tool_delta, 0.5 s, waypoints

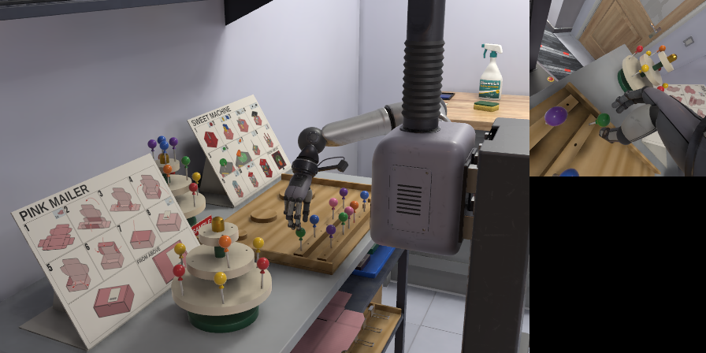R 67 570 1327, 0 100 0, -48 0 -88, 39, tips 12 14 105, 20 65 105, 5 65 105, -8 34 55. Base. Camera 676, -1 32 95, 100 3 0

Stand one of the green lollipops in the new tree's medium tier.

R500502522500500502489t500507500i500496500m500494500r500500500 B500500500
